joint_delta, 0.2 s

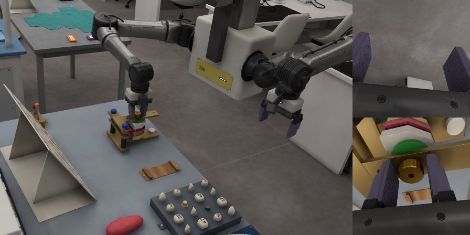R joints 96 29 -103 117 -91 78 12, 427 -72 129, 1 0 -100, -97 25 0, 39. L joints 13 131 -13 118 128 -75 13, 333 474 346, 0 0 -100, 0 -100 0, 94. Torso joints 345. Base. Camera 1303 960 948, -62 -58 -52, -73 67 13

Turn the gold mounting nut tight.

R495501504500498502214500 L500499499501499501501500 B500500500
